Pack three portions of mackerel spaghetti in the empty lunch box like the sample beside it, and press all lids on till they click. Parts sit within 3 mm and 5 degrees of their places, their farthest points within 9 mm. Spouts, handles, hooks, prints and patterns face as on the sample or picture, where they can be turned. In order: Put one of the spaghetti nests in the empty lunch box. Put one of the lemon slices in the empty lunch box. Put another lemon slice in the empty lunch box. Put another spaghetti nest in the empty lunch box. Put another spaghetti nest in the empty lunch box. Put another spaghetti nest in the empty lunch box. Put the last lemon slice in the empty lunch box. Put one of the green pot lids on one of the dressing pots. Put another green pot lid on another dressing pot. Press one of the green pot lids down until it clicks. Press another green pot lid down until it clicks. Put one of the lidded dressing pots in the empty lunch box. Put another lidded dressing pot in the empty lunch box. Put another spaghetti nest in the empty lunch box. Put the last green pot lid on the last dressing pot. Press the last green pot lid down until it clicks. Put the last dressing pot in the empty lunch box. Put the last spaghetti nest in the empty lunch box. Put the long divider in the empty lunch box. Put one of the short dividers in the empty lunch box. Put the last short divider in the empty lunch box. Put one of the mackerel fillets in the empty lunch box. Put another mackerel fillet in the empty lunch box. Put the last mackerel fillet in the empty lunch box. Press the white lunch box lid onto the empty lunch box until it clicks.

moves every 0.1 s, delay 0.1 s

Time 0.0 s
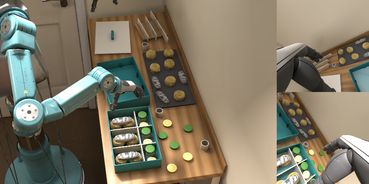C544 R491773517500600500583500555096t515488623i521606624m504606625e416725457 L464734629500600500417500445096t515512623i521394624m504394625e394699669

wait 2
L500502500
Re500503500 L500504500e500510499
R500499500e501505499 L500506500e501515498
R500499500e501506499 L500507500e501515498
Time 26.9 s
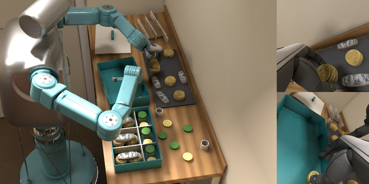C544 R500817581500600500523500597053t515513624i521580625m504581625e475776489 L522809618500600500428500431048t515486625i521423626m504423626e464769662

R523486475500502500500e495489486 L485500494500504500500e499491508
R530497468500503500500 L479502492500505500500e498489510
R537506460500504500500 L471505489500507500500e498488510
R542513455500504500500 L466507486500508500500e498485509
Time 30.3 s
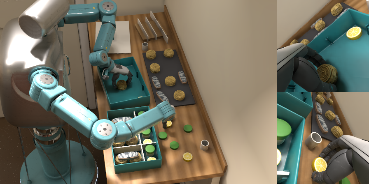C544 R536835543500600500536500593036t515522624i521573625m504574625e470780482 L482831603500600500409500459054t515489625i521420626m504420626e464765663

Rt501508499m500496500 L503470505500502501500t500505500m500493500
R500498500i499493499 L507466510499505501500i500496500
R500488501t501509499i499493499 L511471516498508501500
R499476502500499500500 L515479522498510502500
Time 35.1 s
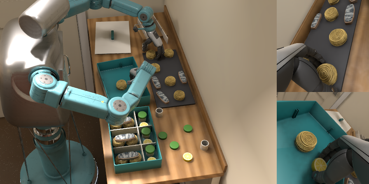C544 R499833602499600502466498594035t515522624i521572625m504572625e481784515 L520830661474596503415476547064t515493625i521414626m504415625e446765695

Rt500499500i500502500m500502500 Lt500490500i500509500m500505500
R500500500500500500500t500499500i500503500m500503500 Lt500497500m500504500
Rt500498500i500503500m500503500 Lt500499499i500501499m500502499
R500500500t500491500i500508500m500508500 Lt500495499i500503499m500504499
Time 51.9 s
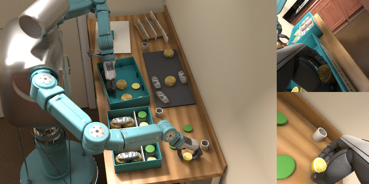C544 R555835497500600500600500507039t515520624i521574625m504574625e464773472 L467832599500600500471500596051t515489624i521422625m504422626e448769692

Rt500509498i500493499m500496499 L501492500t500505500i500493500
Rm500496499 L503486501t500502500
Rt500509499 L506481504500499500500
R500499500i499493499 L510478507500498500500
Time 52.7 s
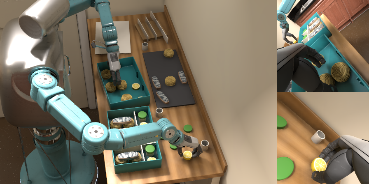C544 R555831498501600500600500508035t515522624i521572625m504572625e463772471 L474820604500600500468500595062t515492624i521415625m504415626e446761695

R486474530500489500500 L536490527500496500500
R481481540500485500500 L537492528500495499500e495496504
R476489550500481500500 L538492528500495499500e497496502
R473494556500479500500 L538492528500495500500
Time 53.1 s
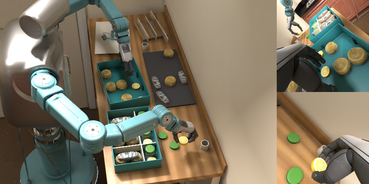C544 R549820510500600500597500524035t515523624i521572625m504572625e462767469 L489816615500600500462500592062t515492624i521415625m504415626e443759698

R471497560500478501500 L538493528500495500500
R471497560500477501500 L537493527500495500500
R471497560500477501500 L533493525501496500500
R471497560501478500500 L530494522501496499500
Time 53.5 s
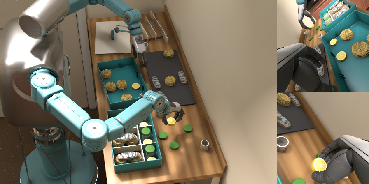C544 R537817535500600499584500554035t515523624i521572625m504572625e464767472 L505812627500600499455501589062t515492624i521415625m504415626e444759697

R471497560501478500500e517500520 L526495519500496499500
R471497560500478501500e519498524 L521496516500497500500e505497495
R471496560500477501500e520500528 L516497513500498500500
R471496559501477500500e520502533 L512497509
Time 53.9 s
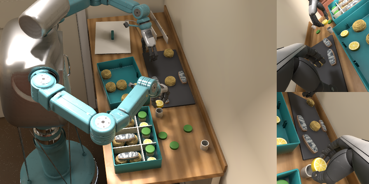C544 R524816561500600499562500578035t515523624i521572625m504572625e472768481 L516810635500600499451500587062t515492624i521415625m504415626e446760695

R471496559501478500500e519502536 L506498504500499499500
R471496560500478500500e519501541
R471497560500478500500e517502545
R471497559500478500500e514502547
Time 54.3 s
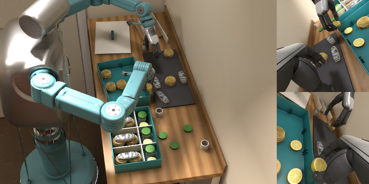C544 R512814587500600500533500594035t515523624i521572625m504572625e480768496 L519809638500600499450501586062t515492624i521415625m504415626e447759694

R472497558501478500500e511502551
R473498556501479500500e508502552
R476504549500482500500
R481512540500485500500
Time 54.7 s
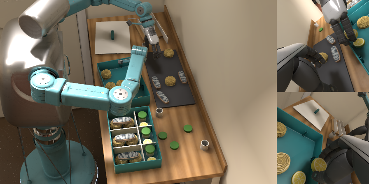C544 R499813612500600500501500600035t515523624i521572625m504572625e485769518 L519809638500600499450501586062t515492624i521415625m504415626e447759694

R486521529501489500500
R490527519501493500500
R495527510500496500500
R498523505
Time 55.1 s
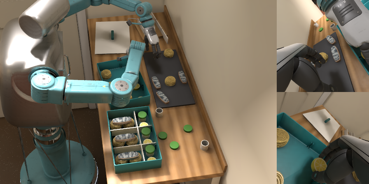C544 R493821625500600500483500599035t515523624i521572625m504572625e484774532 L519809638500600499450501586062t515492624i521415625m504415626e447759694

R499514502
hold
hold
hold
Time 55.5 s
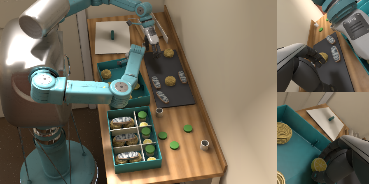C544 R492828627500600500482500598035t515523624i521572625m504572625e483778534 L519809638500600499450501586062t515492624i521415625m504415626e447759694

R500506499501499501500
R500513499502498502500
R500514499
R500510499501499502500
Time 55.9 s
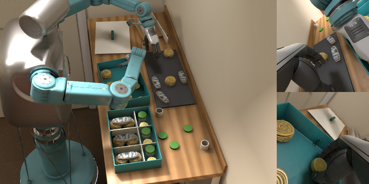C544 R492831626498600502480498598035t515523624i521572625m504572625e482780534 L519809638500600499450501586062t515492624i521415625m504415626e447759694

R500505499 L500500500
hold
hold
Rt500505499i500497499m500499500 Lt500494500i500505500m500505500
Rt501500500i500499500m500499500
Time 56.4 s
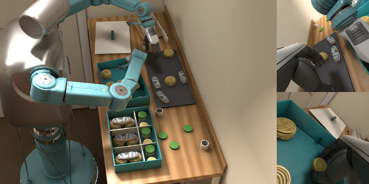C544 R492833626497600502479497598035t515523624i521572625m504572625e482782533 L519809638500600499450501586062t515492624i521415625m504415626e447759694

R500501500t500499500i500501500m500501500 Lt500498500i500501500m500501500
Rt500498500i500502500m500502500 Lt500494500i500503500m500502500
Rt500498500i500502500m500503500 Lt500499500i500501500
Rt500498500i500503500m500503500 Lt500495500i500504500m500503500
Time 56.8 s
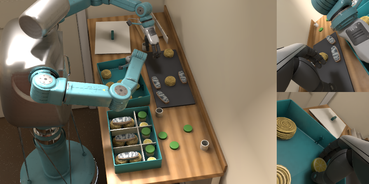C544 R492833626497600502479497598039t515520625i521574625m504574625e482782533 L519809638500600499450501586053t515486624i521419626m504419626e447759694

Rt500493500i500506500m500506500 Lt500501500i499500500m500501500
hold
Rt500495500 Li500499500
hold
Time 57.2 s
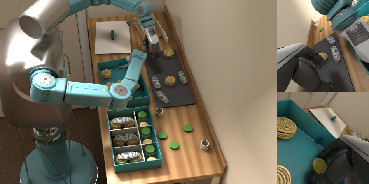C544 R492833626497600502479497598050t515514625i521579625m504579625e482782533 L519809638500600499450501586050t515486624i521420626m504420626e447759694

hold
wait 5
R500494500 L503501499500499500500
R501484500e503488499 L507502498500496500500
R503475498 L513503496500493501500
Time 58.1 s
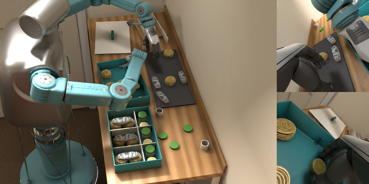C544 R492832626497600502479497598052t515514625i521580625m504580625e482782533 L520809637500600499448501586051t515486624i521420626m504420626e447759694

R505468495500501500500 L518504494501491500500
R509468490 L523506492501488500500
R514472485499502500500 L528506490500485500500
R520480480499503499500 L529507490500485500500
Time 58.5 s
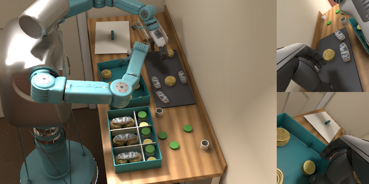C544 R495819623497600502481498598052t515514625i521580625m504580625e484775531 L529811635500600500436500577051t515486624i521420626m504420626e451759689

R525488474500504499500 L527506491500486500500
R530495469500504499500 L523505493500488499500
R535499464499505499500e500496477 L519505494500490499500
R535502464499505499500e500496479 L516504495500491500500
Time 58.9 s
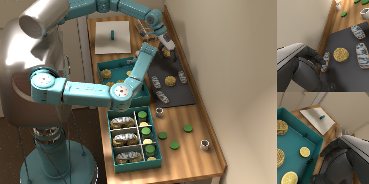C544 R507814611499600502486498599052t515514625i521580625m504580625e485772523 L540814631500600500422500563051t515486624i521420626m504420626e457760680

R531502467499504499500 L513503495500493500500
R525502474499503500500 L508502497501496499500
R519501481499503500500
R511501489
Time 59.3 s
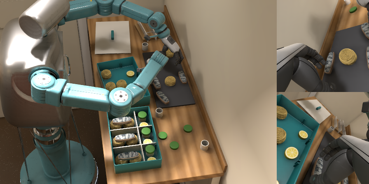C544 R519815598499600500492500600052t515514625i521580625m504580625e484771516 L544815630500600500417500556051t515486624i521420626m504420626e460760674

R505500495500501499500 L500500501500500500500
L500500500
hold
hold
hold
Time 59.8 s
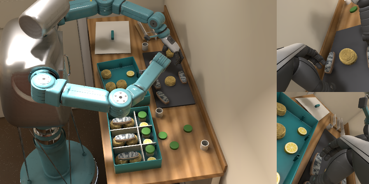C544 R521815596500600500494500600052t515514625i521580625m504580625e484771515 L544815630500600500417500556051t515486624i521420626m504420626e460760674

B500499499
B501492493
B503479481
B505464467
B506453456
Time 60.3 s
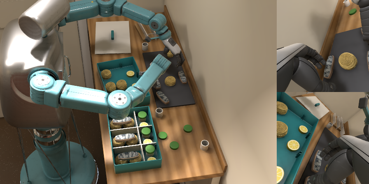C544 R522815590501600500496500600052t515514625i521580625m504580625e484771508 L546815623500600500418500558051t515486624i521420626m504420626e464760668

B506445449
B506443447
B506444449
B506450454
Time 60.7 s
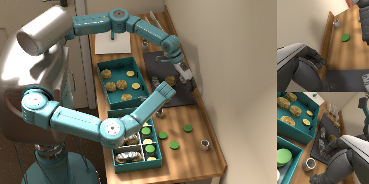C544 R528815545500600500511500599052t515514625i521580625m504580625e477771471 L556815574500600500428500569051t515486624i521420626m504420626e482760632

B505461463
B503474475
B501488488
hold
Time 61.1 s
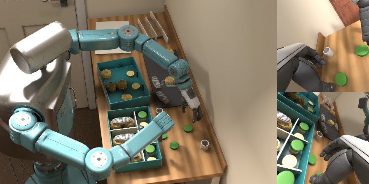C544 R527815510500600501523499597052t515513625i521580625m504580625e468771443 L559815535500600501436499577051t515486624i521420626m504420626e491760603

hold
hold
hold
hold
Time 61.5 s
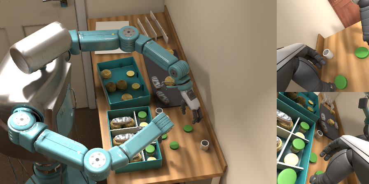C544 R527815510500600500523500597052t515513625i521580625m504580625e468771443 L559815535500600500437500577051t515486624i521420626m504420626e492760602

hold
hold
L500508500
L500516501
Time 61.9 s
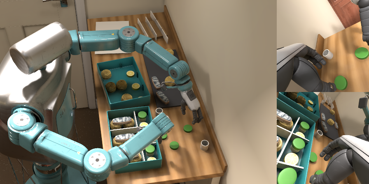C544 R527815510500600500523500597052t515513625i521580625m504580625e468771443 L559815535500600500437500577051t515486624i521420626m504420626e492760602

L501523502
L501525502
L500526501
L500523501
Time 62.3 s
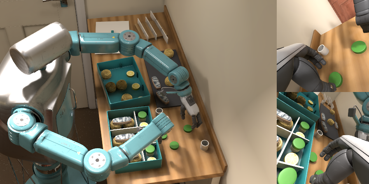C544 R527815510500600500523500597052t515513625i521580625m504580625e468771442 L559825536500600500437500577051t515486624i521420626m504420626e492765601

L500519501
L500516500
L501513500
L500510501
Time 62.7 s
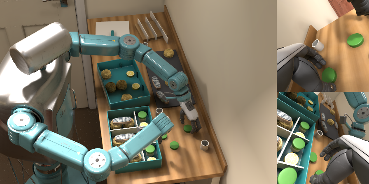C544 R527815510500600500523500597052t515513625i521580625m504580625e468771442 L559833536500600500437500577051t515486624i521420626m504420626e491770600

L500505501
hold
L500501500
Lm500499500
Lt500497500i500503500m500503500
Lt500491500i500509500m500509500
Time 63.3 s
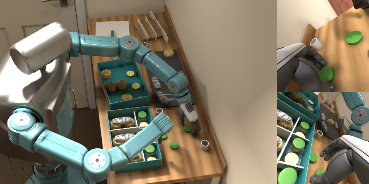C544 R527815510500600500523500597052t515513625i521580625m504580625e468771442 L559835536500600500437500577051t515486624i521420626m504420625e491772600

Lt500499500i500503500m500502500
Lt500494499i500503499m500502499
Lt500492499i500504499m500502499
hold
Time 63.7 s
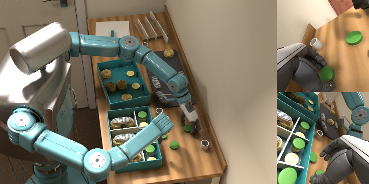C544 R527815510500600500523500597052t515513625i521580625m504580625e468771442 L559835536500600500437500577041t515481624i521425625m504425625e491772600

hold
Li500504500m500502500
R500500501
R501502504 Lt500495499m500502500
R502503509 Lt501494499m500503500
R502506514
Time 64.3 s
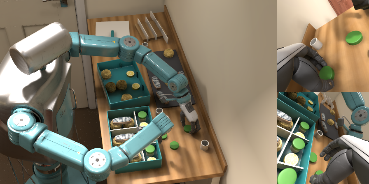C544 R527815510500600500523500597052t515513625i521580625m504580625e468771443 L559835536500600500437500577036t515478624i521428625m504427625e491772600

R503508518 L500499501
R504510521 L499492504500499500500
R504512522 L497483509e500485514
R503513519 L493479520500498500500
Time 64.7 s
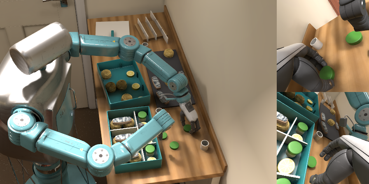C544 R529818518500600500523500597052t515513625i521580625m504580625e470773449 L559834537500600500436500577035t516478624i521428625m504428625e491771601

R502514515500500500500 L490480533500497500500
R502515511 L485485547500495500500
R501514509 L482489557500494500500
R500512505 L480493562500494501500e475489555
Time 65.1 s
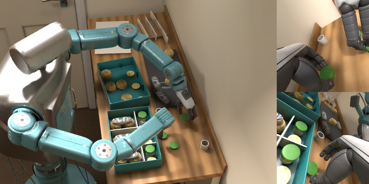C544 R530825524500600500523500597052t515513625i521580625m504580625e472776456 L555826550501600500433500574035t516478624i521428625m504428625e488764617

R500510502 L480494562500494501500e471491551
R501506500 L480494562500493501500e467494548
L480495563500493501500e464497544
L480495563500494501500e461498540
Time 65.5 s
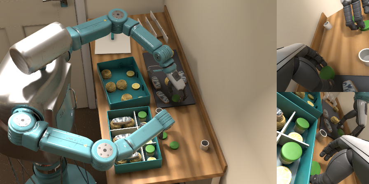C544 R530829526500600500523500597052t515513625i521580625m504580625e472778457 L546823577500600500426500567035t516478624i521428625m504428625e475760640

L480494562500494500500e459499536
L480494562500494500500e459500531
L480494562500494501500
L480495563500493501500
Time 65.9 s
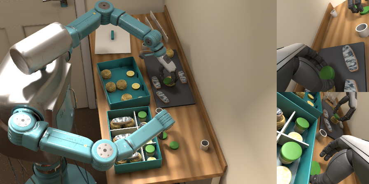C544 R530829526500600500523500597052t515513625i521580625m504580625e472778457 L537821604501600500420501560035t516478624i521428625m504428625e458760656

L480495563501493501500
L480494562501494500500
L480494562500494500500
L480495563500493500500
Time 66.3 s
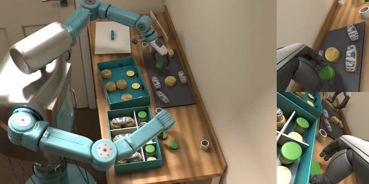C544 R530829526500600500523500597052t515513625i521580625m504580625e472778457 L528818630500600500414500552035t516478624i521428625m504428625e440761664

L480495562500493501500
L481494561501494501500t499494499i499504499
L481495559501494500500
L483496553500495500500
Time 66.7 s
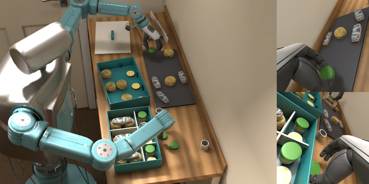C544 R530829526500600500523500597052t515513625i521580625m504580625e472778457 L520816657500600500410500543035t516478624i521428625m504428625e428761667

L486498544500495500500e493503501
L490500533e497504500
Re500497500 L493502523501498500500
L496501512
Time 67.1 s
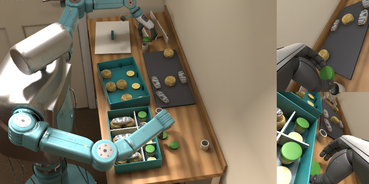C544 R530829526500600500523500597052t515513625i521580625m504580625e472779457 L513815677500600500407501537035t515478624i521428625m504428625e424762667

L498501504500499501500
L500501500500499501500
hold
hold
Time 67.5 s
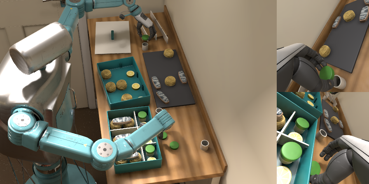C544 R530829526500600500523500597052t515513625i521580625m504580625e472777457 L512815680500600500407500536035t515478624i521428625m504428625e424761667

L500500500
hold
R500505500
R499512500
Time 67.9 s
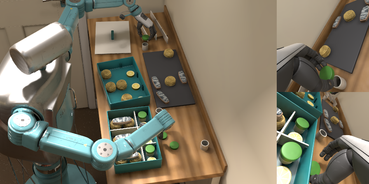C544 R530829526500600500523500597052t515513625i521580625m504580625e472777457 L512815680500600500406500535035t515478624i521428625m504428625e424761667

R499516501
R500515500
R500511500
hold
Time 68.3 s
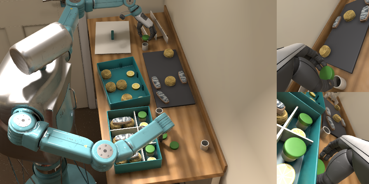C544 R530834526500600500523500597052t515513625i521580625m504580625e471780458 L512815680500600500406500535035t515478624i521428625m504428625e424761667

R500501500499499500500
hold
R500502500500500500500
Rt500507500i500495500m500495500e499501499 L499501501500500499500e497505500
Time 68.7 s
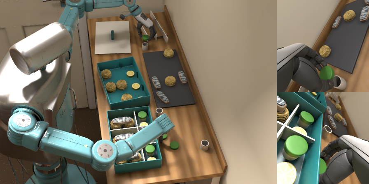C544 R530835526500600500522500597052t515513625i521580625m504580625e471781459 L512815680500600500406500535035t515478624i521428625m504428625e424761667

Rt500513500i500489500m500489500 L498503502499500496500
Rt500504500i500498500m500499500 L498506502497500493500
Rt501508499i500496500m500499500 L496509503496500491500
Rt501509498i500497499m500499499 L496509504496500490500
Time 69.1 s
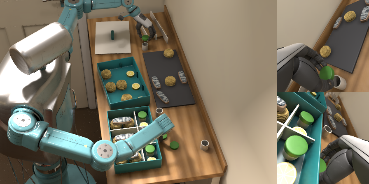C544 R530835526500600500523500597039t515519625i521573625m504573625e471781459 L512816680505600498407506535035t515478624i521428625m504428625e422763668

L496509504497500490500
L496508503497500492500
R500501499m500498500 L497506502497500494500
Rt500505500i500495500 L498504502498499496500
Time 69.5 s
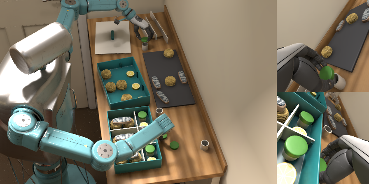C544 R530835526500600500523500597036t515523624i521573625m504573625e471781459 L511820681519598493408520535035t515478624i521428625m504428625e417765668

hold
R500498502 L500500500500500499500
R499492508502500500500 Lt501495500i500504500m500503499
R498484519505500499500
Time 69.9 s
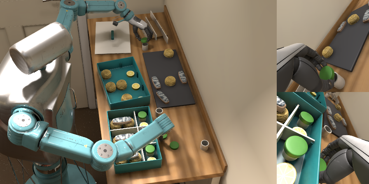C544 R530835526500600500523500597036t515522624i521573625m504573625e471781459 L510821682523597492409524534035t515478624i521428625m504428625e415766668

R496479530507500498500t500505499i500497499m500499500
R495479538509500497500t500504499i500498499
R495480542510500497500
R495483539509500498500m500499500e503498515
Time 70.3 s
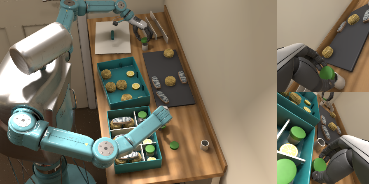C544 R528827538502600510522490597036t515522624i521573625m504573625e472780462 L510821682523597492409524534035t515478625i521428626m504428625e415766668

R496487533508500499500
R497491524506500499500
R498496516504500499500
R499499510503500499500
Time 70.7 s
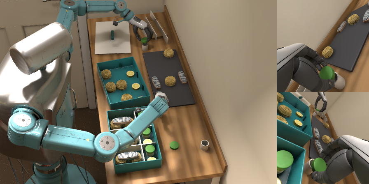C544 R527821553505598521522479595036t515522624i521573625m504573625e473780468 L510821682523597492409524534035t515478625i521428626m504428625e415766668

hold
R500500501
hold
hold
R500505499 L500504500
